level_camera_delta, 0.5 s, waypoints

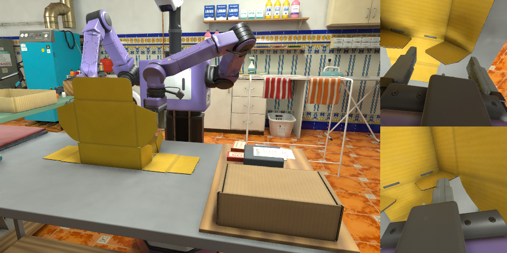R -382 276 859, 2 86 -52, -20 -50 -84, 0. L -124 265 914, -1 100 0, 23 1 97, 94. Base. Camera 1166, 0 27 96, 100 0 0

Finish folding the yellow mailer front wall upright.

R499505498501500500501 L494507454500500499500 B500500500
